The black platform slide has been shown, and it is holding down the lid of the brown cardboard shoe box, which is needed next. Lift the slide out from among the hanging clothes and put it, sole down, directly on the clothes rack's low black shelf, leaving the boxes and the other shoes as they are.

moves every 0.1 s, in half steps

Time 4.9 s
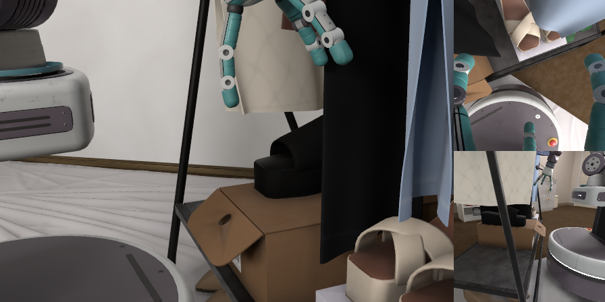C515 R514512368536593489450509414119t500431623i559534623m441534623e456419387

R500502506
hold
hold
R501504504e502490501
Re507484498
Re511480497
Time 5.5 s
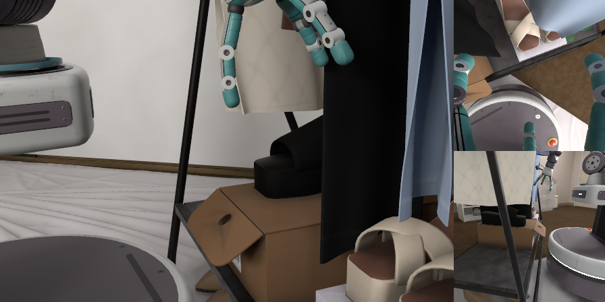C515 R514512367535593489450509414119t500431623i559534623m441534623e457418387

Re516476496
Re514476496
Re514476496
Re516476496
Re507484498
Re526466491
Re525468493
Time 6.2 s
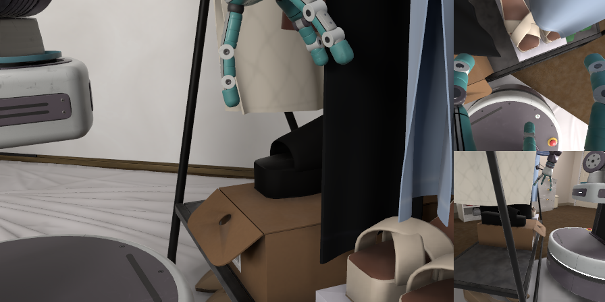C515 R514512367536593489450509414119t500431623i559534623m441534623e459417386

Re516478495
Re514476496
Re516476495
Re516476495
Re516476495
Re516476495
Re516476495
Re516476495
Re516476495
Re516476495
Re516476495
R498504506e507484498
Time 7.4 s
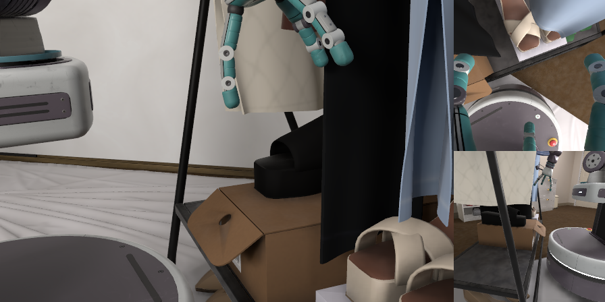C515 R514512367535593489450509414119t500431623i559534623m441534623e459417386

Re516476495
Re511482497
Re500490500
Re500488500
hold
hold
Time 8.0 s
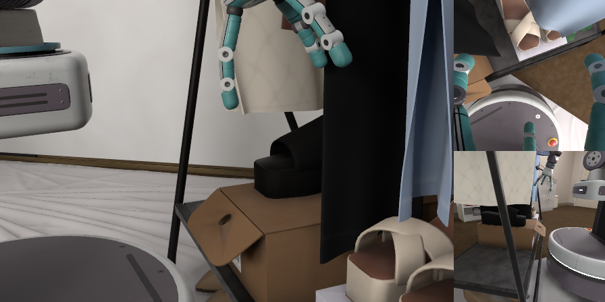C515 R513513368535593489450509414119t500431623i559534623m441534623e461415385

R479512513488466507500
R460520521476430516500
R454524528471408520500
R457526531471400520500
R464528535473396521500
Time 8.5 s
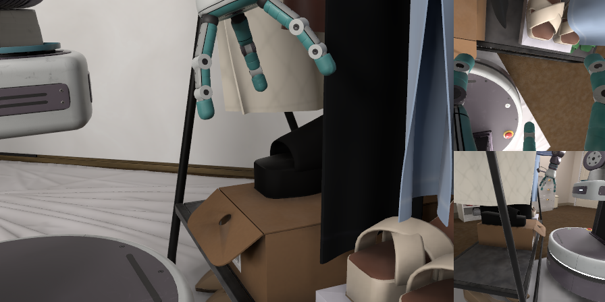C515 R505517372530595491507488401119t500431623i559534623m441534623e460415386

R472528537475394521500
R479528542477390520500
R483530547480386519500
R490532551480384517500
R494534555481382515500
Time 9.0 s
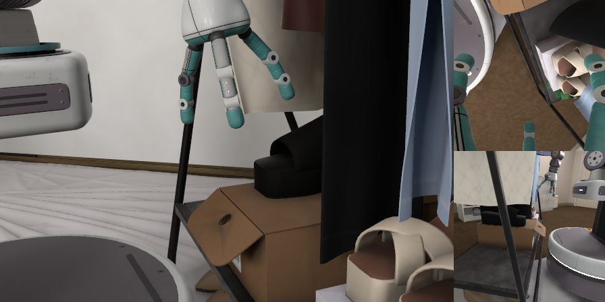C515 R499524381519598497588481457119t500431623i559534623m441534623e466417388

R497536558482380511500
R498536560484378510500
R500538563484378505500
R500540563484376504500
R500540561485376500500
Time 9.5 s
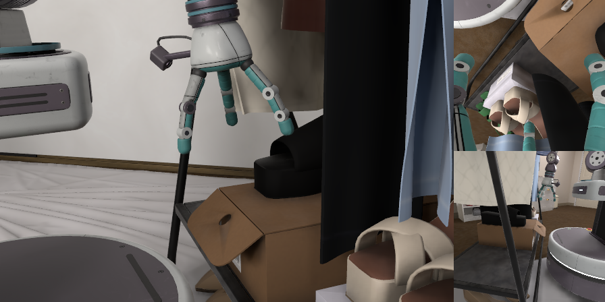C515 R499532393514599500584488552119t500431623i559534623m441534623e476423395

R501540559486378498500
R502542555485380493500
R503542553486380491500
R501542551484380491500
R500540548485382489500
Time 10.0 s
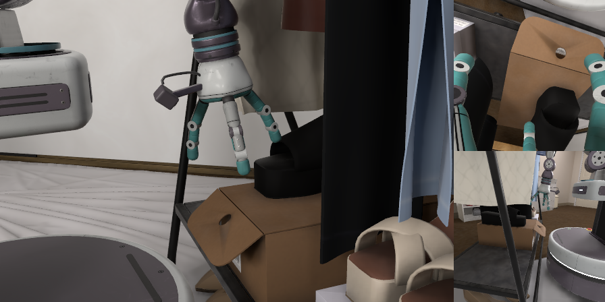C515 R500543407516599504480499598119t500431623i559534623m441534623e485432405

R499538546483384486500
R497536545483386486500
R497534545484390485500
R498528541484404485500
R496516528490440491500
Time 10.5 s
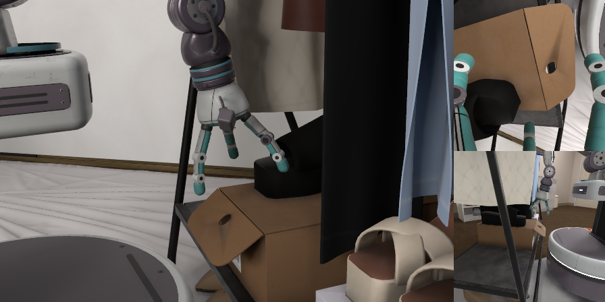C515 R500552417522597508409517537119t500431623i559534623m441534623e490441415

R495506515
hold
hold
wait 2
R496504507
R495504509
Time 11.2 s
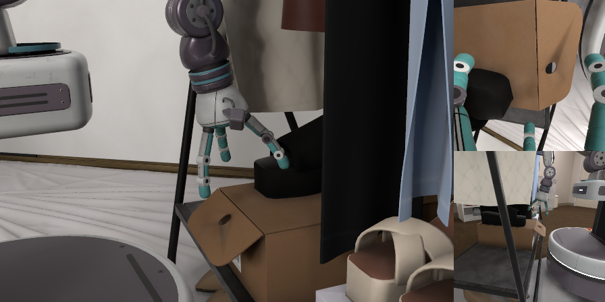C515 R500552418522597509406519528119t500431623i559534623m441534623e490442416

hold
hold
hold
R496500505
R496492505e490474499
R496478505e490460499
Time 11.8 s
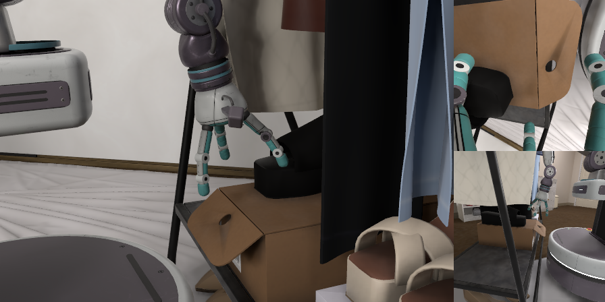C515 R500551418522597509406519528119t500431623i559534623m441534623e490441416

R498464506e488446498
R498452506e483434495
R496448505e481430494
R496454505e485436495
R496460505e489442496
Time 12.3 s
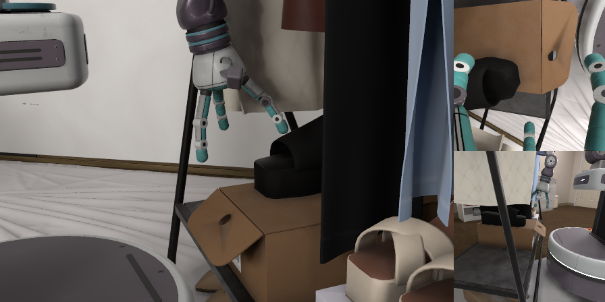C515 R500538418522597509406519528119t500431623i559534623m441534623e489429416

R496462505e490444497
R496460505e490442497
R498460506e490442497
R498460506e490442497
R496460505e490442497
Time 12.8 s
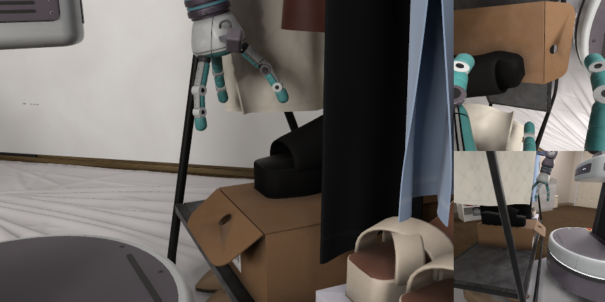C515 R500527418522597509406519528119t500431623i559534623m441534623e489418416

R496458505e489440496
R496460505e489442496
R496466505e492448498
R496476505e498460499
hold
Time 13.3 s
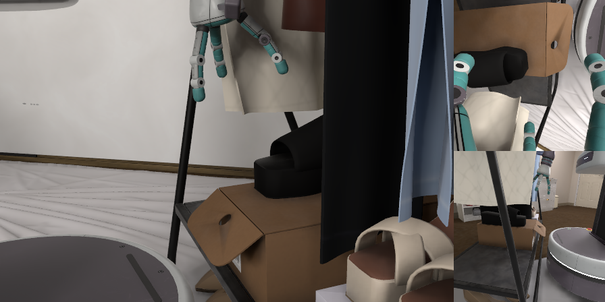C515 R500518418522597509406519528119t500431623i559534623m441534623e490408416

hold
hold
hold
hold
R500526513502488488500
R504554520501476475500
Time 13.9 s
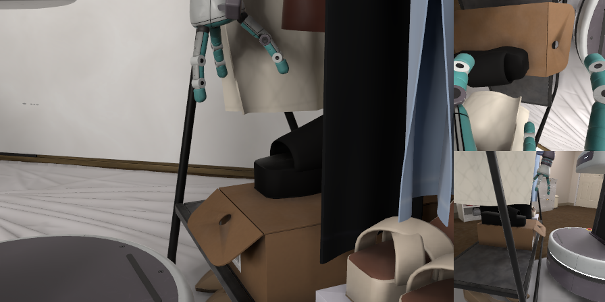C515 R500520419525596510406522525119t500431623i559534623m441534623e492411417

R506572523503468463500
R506574523503464455500
R500564519503464449500
R496548511502468444500
R489530503501472442500
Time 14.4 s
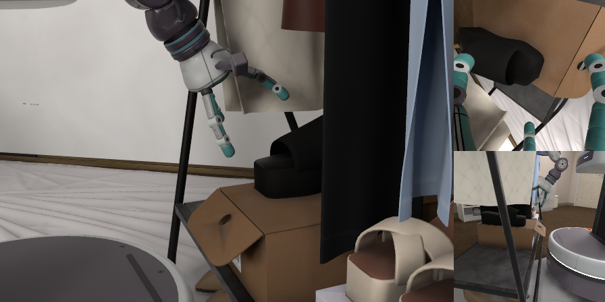C515 R503536423554581523417556499119t500431623i559534623m441534623e501445424

R482516499500476446500
R485506502498486464500
R493504504
hold
R496502505501500498500
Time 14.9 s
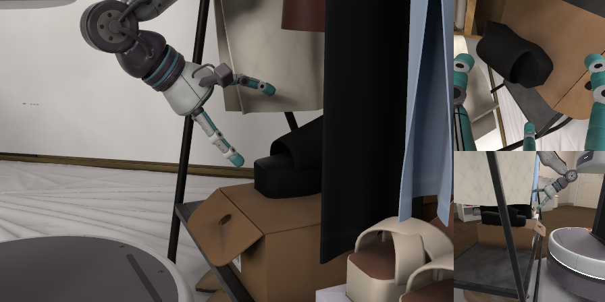C515 R501537422570565530435575490119t500431623i559534623m441534623e500464423

hold
hold
hold
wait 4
R516502517
R539502531500498500500
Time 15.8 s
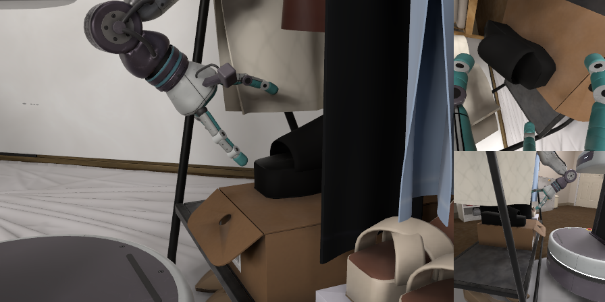C515 R504537424570564531435575490119t500431623i559534623m441534623e500463423

R562502542500496500500
R575504550
R581502556500496500500
R580502558500496500500
R572504558500496500500
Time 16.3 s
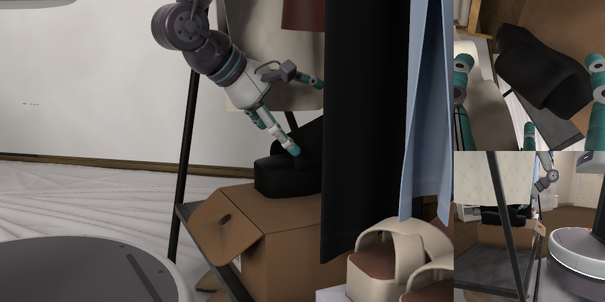C515 R524538436569564533436576488119t500431623i559534623m441534623e500450426

R562506557500494500500
R553510552
R547514546500496500500
R541520538
R537522530
